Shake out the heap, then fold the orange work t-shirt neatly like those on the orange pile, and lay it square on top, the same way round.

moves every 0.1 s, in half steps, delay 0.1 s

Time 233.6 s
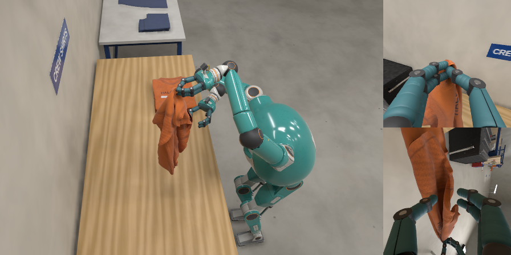C546 R513788530451514414587500450038t500472645i512527646m488527646e523808647 L492721506412514455454500589000t500505646i512494647m488497646e566752473

hold
hold
R500500500
R496502492
R487504477
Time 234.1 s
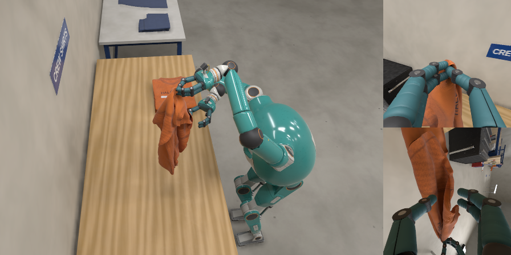C546 R513788530451513414587500450039t500471645i512528647m488528647e522809646 L492721507412513455454500589000t500505646i512494647m488497646e566753473

R481506462
R477508451
R475510447e484506449
R477510446e486504450
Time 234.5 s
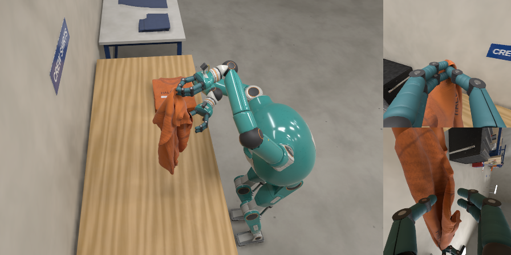C546 R508790520451514414587500450039t500471645i512528647m488528647e519811637 L492721507412513455454500589000t500505646i512494647m488497646e566752473

R479508450
R481508457
R485506470
hold
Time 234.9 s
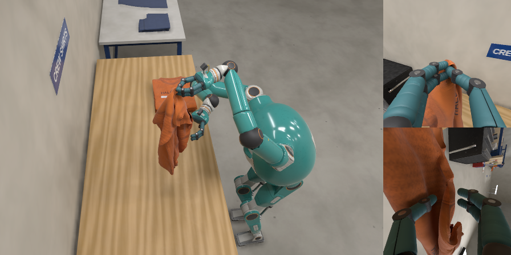C546 R504791511451514414587500450039t500471645i512528647m488528647e517812630 L492721507412514455454500589000t500505646i512494647m488497646e566752473

R498500499
hold
hold
hold
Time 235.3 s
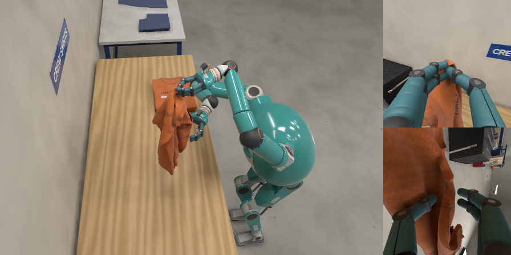C546 R503791511451513414587500450039t500471645i512528647m488528647e516813628 L492721507412513455454500589000t500505646i512494647m488497646e566752473

hold
hold
hold
hold
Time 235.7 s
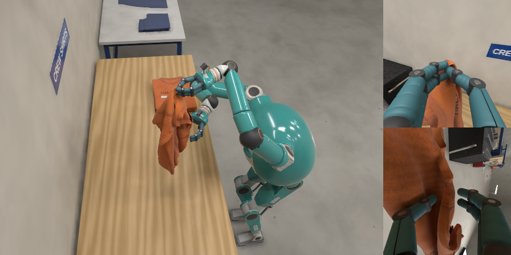C546 R503791511451513414587500450039t500471645i512528647m488528647e516813628 L492721507412513455454500589000t500505646i512494647m488497646e566752473

hold
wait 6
Rt500505500i500495500m500495500
hold
Rt500505500i500495500m500495500
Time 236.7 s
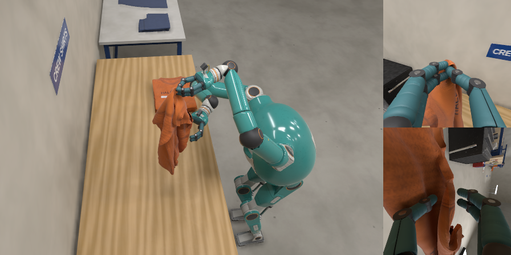C546 R503791511451513414587500450033t500474645i512525647m488525647e516813628 L492721507412513455454500589000t500505646i512494647m488497646e566752473

Rt500505500i500495500m500495500
Rt500505500i500495500m500495500
Rt500505500i500495500m500495500
Rt500505500i500495500m500495500
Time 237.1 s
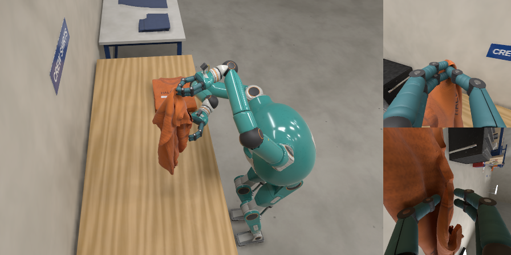C546 R503791511451513414587500450023t500479645i512520647m488520647e516813628 L492721507412513455454500589000t500505646i512494647m488497646e566752473

Rt500505500i500495500m500495500
Rt500505500i500495500m500495500
Rt500505500i500495500m500495500
Rt500505500i500495500m500495500
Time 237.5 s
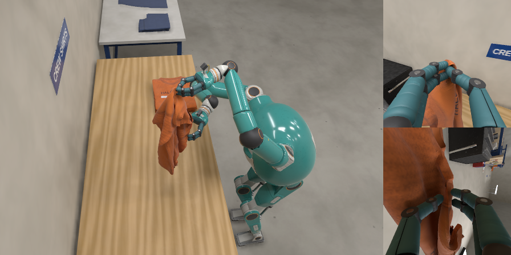C546 R503791511451513414587500450012t500485645i512514647m488514647e516813628 L492721507412513455454500589000t500505646i512494647m488497646e566752473

Rt500505500i500495500m500495500
Rt500505500i500495500m500495500
Rt500505500i500495500m500495500
Rt500505500i500495500m500495500
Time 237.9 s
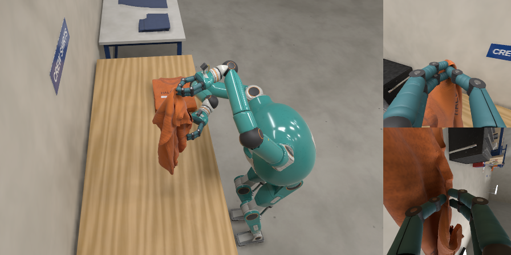C546 R503791511451513414587500450001t500491645i512509647m488509647e516813628 L492721507412513455454500589000t500505646i512494647m488497646e566752473

Rt500505500i500494500m500494500
Rt500505500i500494500m500494500
Rt500505499i500495499m500495499
Rt500515492i500487494m500487494
Rt500526484i500479488m500479488
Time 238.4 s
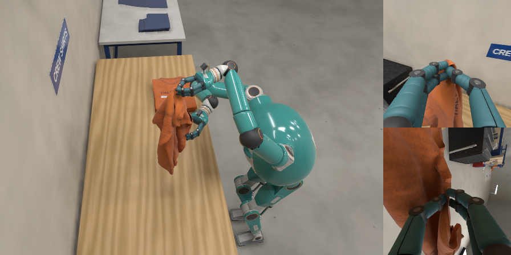C546 R503791511451513414587500450000t500494646i512505647m488505647e516813628 L492721507412513455454500589000t500505646i512494647m488497646e566752473

Rt500532479i500474485m500474485
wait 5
R499490504505502507500 L503502492500502500500
R498480509510502510500 L507504488500504500500
R498472512511502511500 L509504482500506500500
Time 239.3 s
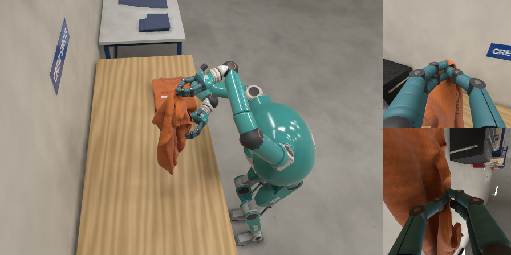C546 R503790511450514415586504450000t500495646i512505647m488505647e516812628 L492722506411513455455500589000t500505646i512494647m488497646e566753472

R497470513512502514500e508456512 L509504482500508500500
R497466513515500517500 L509506479500510500500
R498464516516500518500 L510508477500510500500
R498460516516502518500 L510508475500510500500
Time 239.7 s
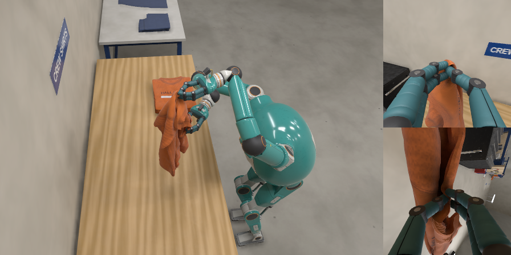C546 R503783514448517417585518450000t500495646i512504647m488505647e518803630 L494723502409513461461500592000t500505646i512494647m488497646e568754466

R496458518517502521500 L513506474500510500500
R498456519518502522500 L514508473500510500500
R497456520518502522500 L514508473500510500500
R497454520518502522500e520452511 L512508472500512500500
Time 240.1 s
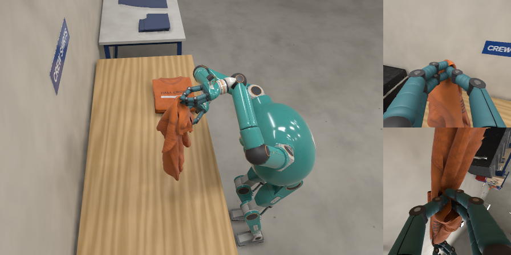C546 R502775518444519420580537453000t500495646i512504647m488505647e521794632 L497725496406513468468500595000t500505646i512494647m488497646e571758457

R497454520518504522500t500529481 L514508470500512500500
R497452520520504523500 L515508468501512498500
R497454520520502523500 L514508470500512500500
R497452520520502523500 L514508470500512500500
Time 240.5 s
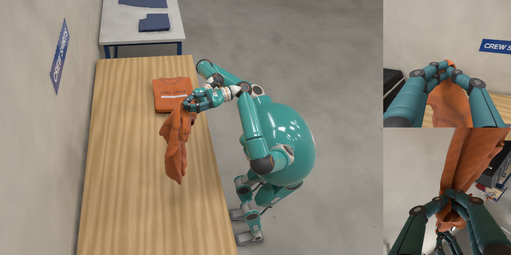C546 R501764523438520424569559459000t500495646i512504647m488505647e526782635 L500727489403514478477500597000t500505646i512494647m488497646e576763446

R497452520521502522500 L512508472498512499500
R498454519520502523500 L514508470500512500500
R498456519518502522500 L512508472500512500500
R496456518518502522500 L514508473500512500500
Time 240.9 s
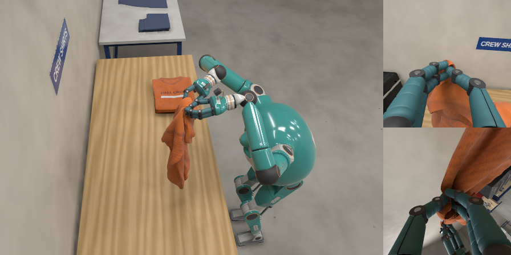C546 R500754527434520428558575468000t500496646i512504647m488505647e529776635 L503728483402514486486500599000t500505646i512494647m488497646e581769438

R496456518517502521500e520470503 L513508474500510500500
R496462518516504518500 L511506476500510500500
R498464519516502518500 L510506477500510500500
R498466516515502517500 L510504477500510500500
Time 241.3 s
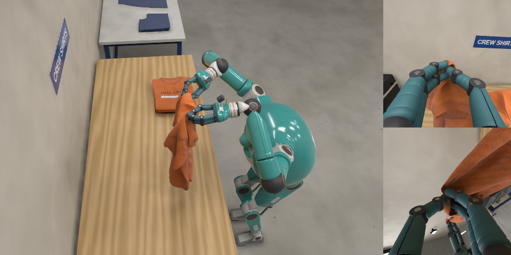C546 R500746530430519431547585476000t500496646i512504647m488505647e532772635 L505730478401514493493500600000t500505646i512494647m488497646e585772434

R497468513513502516500 L509506479500508500500
R497474510512502514500 L508506483500506500500
R500476510510502513500 L507506488500506500500
R500468510508504512500 L503508502500510500500
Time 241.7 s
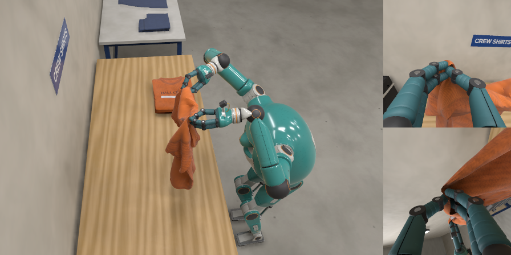C546 R499740533427518434536592484000t500496646i512504647m488505647e534768635 L507731474401514499499500600000t500505646i512494647m488497646e590776430

R501454508508506509500 L498514522500512500500
R498442509508508509500 L498520534500514500500
R498434512510510513500 L498522542500518500500e509504495
R500428513512510514500 L498524547500520500500
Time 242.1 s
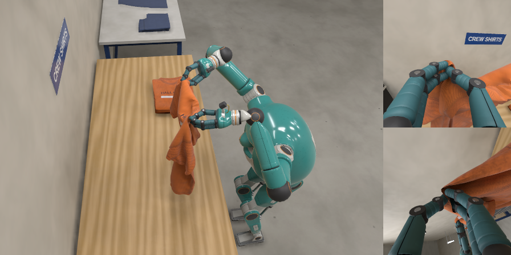C546 R499729535423516439529595489000t500496646i512504647m488505647e537764633 L507735480401514508508500600000t500505646i512494647m488497646e591778428

R500422513512512514500 L499526550500522500500
R497422513512512514500 L496530550500522500500
R498420512513512516500 L496528550500522500500
R500424513512512514500e527470460 L496526548500522500500
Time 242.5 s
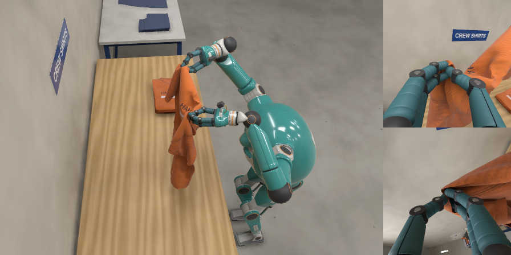C546 R498711538416513447517599498000t500496646i512504647m488505647e544754624 L506741492404514525525500597000t500505645i512494647m488497646e592780427

R500430513510512513500e524476457 L498524544500520500500
R500440510508510512500e517482460 L499522537499516502500
R501450508507508511500e513486464 L499516530499514502500
R499472504 L499510517500508500500
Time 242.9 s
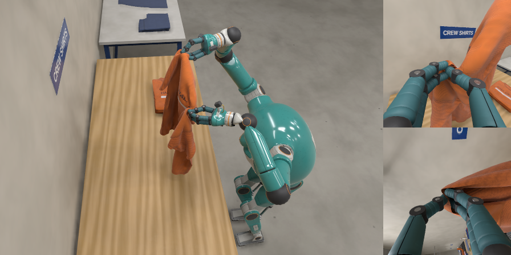C546 R498698540412509454509600503000t500496646i512504647m488505647e547750617 L506745500408514536536500593000t500505645i512494647m488497646e591781427

hold
hold
hold
R500500500502500501500
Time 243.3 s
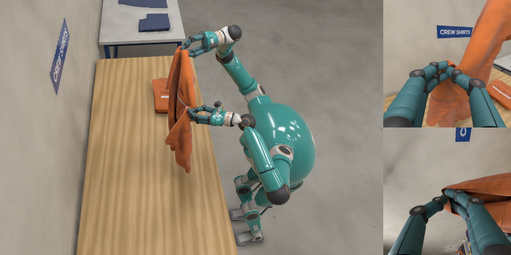C546 R498696541411508455508600504000t500496646i512504647m488505647e548749614 L506746502409514538538500592000t500505645i512494647m488497646e591781427

hold
R500500500500500500500
hold
L500500497
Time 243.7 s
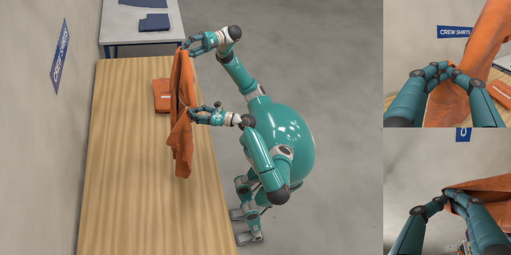C546 R498696541411508455507600504000t500496646i512504647m488505647e548749615 L506746501409514538538500592000t500505645i512494647m488497646e591781427

hold
hold
hold
hold
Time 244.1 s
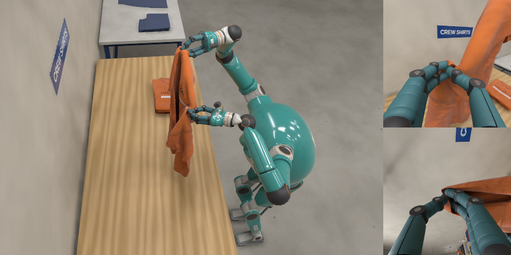C546 R498696541411508455507600504000t500496646i512504647m488505647e548749615 L506746501409514538538500592000t500505645i512494647m488497646e591781426

hold
hold
hold
hold
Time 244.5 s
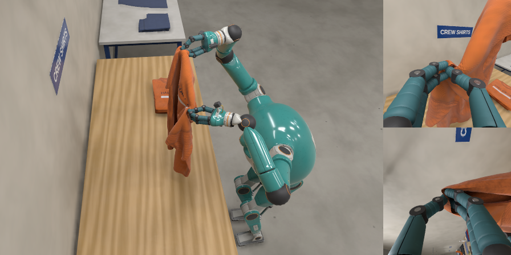C546 R498696541411508455507600504000t500496646i512504647m488505647e548749615 L506746501409514538538500592000t500505645i512494647m488497646e591781426

hold
hold
hold
hold
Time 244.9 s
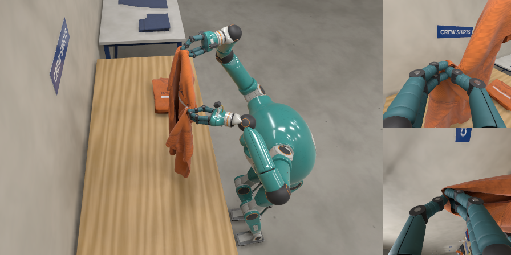C546 R498696541411508455507600504000t500496646i512504647m488505647e548749615 L506746501409514538538500592000t500505645i512494647m488497646e591781426

hold
hold
hold
hold
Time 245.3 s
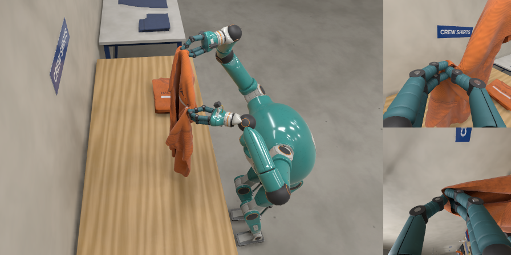C546 R498696541411508455507600504000t500496646i512504647m488505647e548749615 L506746501409514538538500592000t500505645i512494647m488497646e591781426

hold
hold
hold
hold
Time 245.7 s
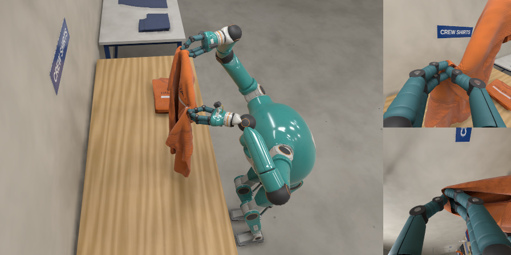C546 R498696541411508455507600504000t500496646i512504647m488505647e548749615 L506746501409514538538500592000t500505645i512494647m488497646e591781426

hold
hold
hold
hold
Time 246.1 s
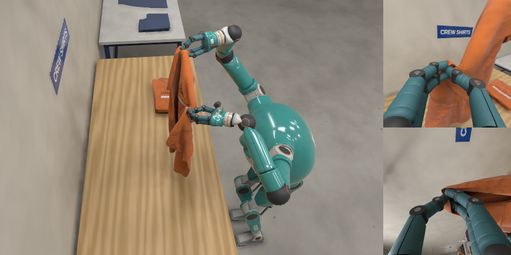C546 R498696541411508455507600504000t500496646i512504647m488505647e548749615 L506746501409514538538500592000t500505645i512494647m488497646e591781426

hold
hold
hold
hold
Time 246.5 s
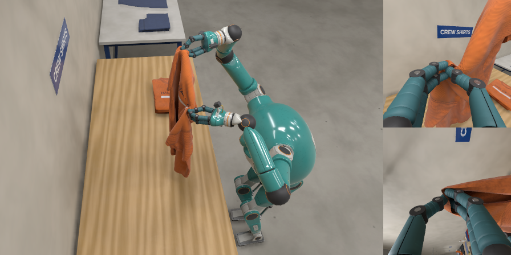C546 R498696541411508455507600504000t500496646i512504647m488505647e548749615 L506746501409514538538500592000t500505645i512494647m488497646e591781426

hold
hold
hold
hold
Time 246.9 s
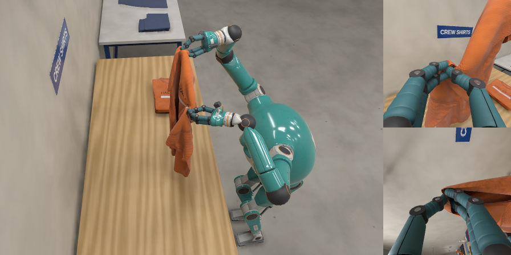C546 R498696541411508455507600504000t500496646i512504647m488505647e548749615 L506746501409514538538500592000t500505645i512494647m488497646e591781426

hold
hold
hold
hold
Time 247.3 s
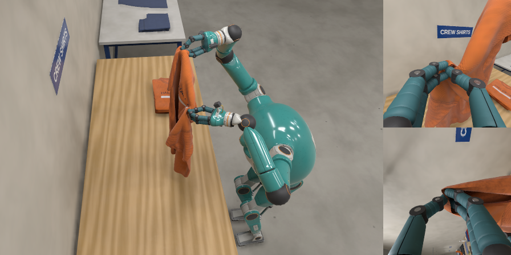C546 R498696541411508455507600504000t500496646i512504647m488505647e548749615 L506746501409514538538500592000t500505645i512494647m488497646e591781426

hold
hold
hold
hold
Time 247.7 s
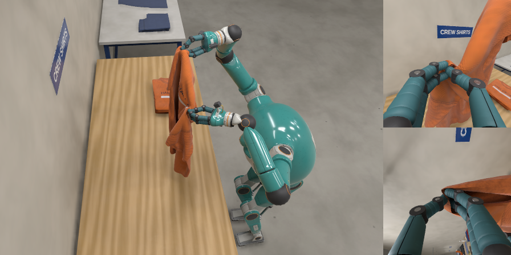C546 R498696541411508455507600504000t500496646i512504647m488505647e548749615 L506746501409514538538500592000t500505645i512494647m488497646e591781426

hold
Lt500477485i500519489m500517490
Lt500495494i500503495m500500496
Lt500515500i500486499m500483500
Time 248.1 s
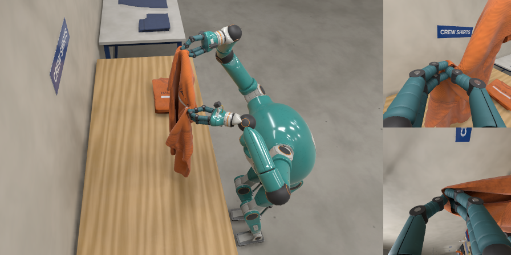C546 R498696541411508455507600504000t500496646i512504647m488505647e548749615 L506746501409514538538500592000t500505645i512494647m488497646e591781426

Lt500522501i500481500m500478501
Lt500524502i500480501m500476502
Lt500513501i500489501m500488501
Lt500503500m500496500
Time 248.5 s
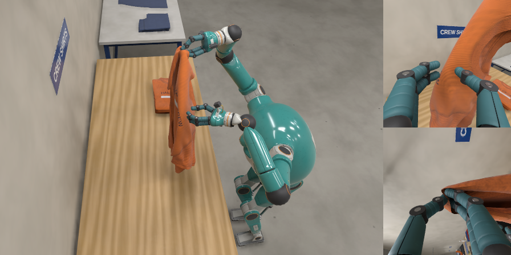C546 R498696541411508455507600504000t500496646i512504647m488505648e548749615 L506746501409514538538500592036t500528646i512475646m488474647e591781426

hold
Lm500501500
hold
hold
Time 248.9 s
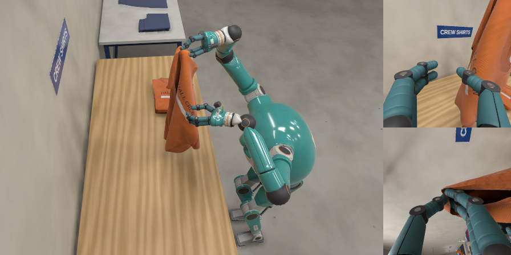C546 R498696541411508455507600504000t500496646i512504647m488505648e548749615 L506746501409514538538500592036t500527646i512474647m488474647e591781426

L509504492505504497500t500502500i500498500m500498500
L518508484513506493500t500507500i500493500m500493500
L525512474519508489500t500507500
L529514470521510489500
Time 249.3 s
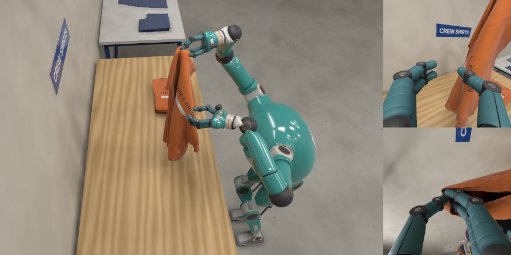C546 R498696541411508455507600504000t500496646i512504647m488505648e548749615 L508748499410515541541493591043t500531646i512471647m488471647e594783425

L530516468523512487500
L533516468524512486500
L532516466524510486500
L529516470523510487500
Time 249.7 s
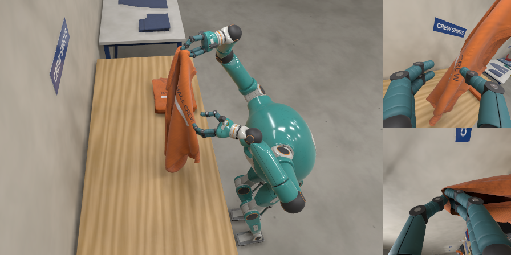C546 R498696541411508455507600504000t500496646i512504647m488505648e548749615 L515751492415515551546473584049t500534646i512467647m488467647e606787421

L525512474519510489500
L522510479516508492500
L511510489513504490500
L504510495511500489500
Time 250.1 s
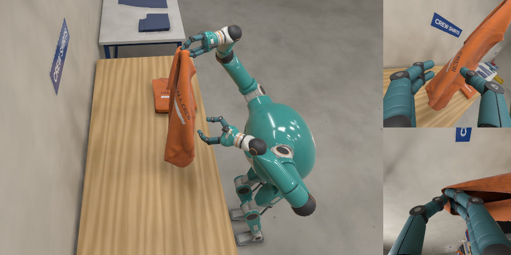C546 R498696541411508455507600504000t500496646i512504647m488505648e548749615 L520754487420514558548458577049t500534646i512467647m488467647e617790420

L498510499513498487500
L500512500514498486500
L501512498514498483500
L501512498514498483500
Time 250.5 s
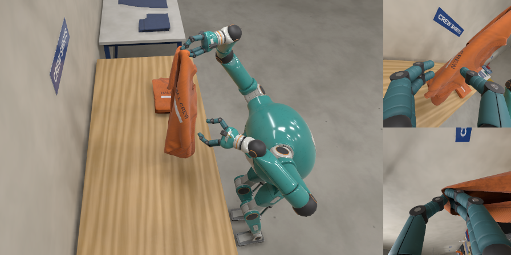C546 R498696541411508455507600504000t500496646i512504647m488505648e548749615 L521756487421517559542446573049t500534646i512467647m488467647e618791420

L501512498516498482500
L501514498516496482500
L500514497518496481500
L500514497519498479500
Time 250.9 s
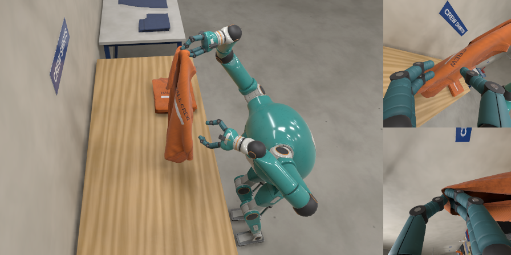C546 R498696541411508455507600504000t500496646i512504647m488505648e548749615 L521759486422521559531431565049t500534646i512467647m488467647e618791420

L500516497519498479500
L501516498520496478500
L501518498520496478500
L501516498521498476500
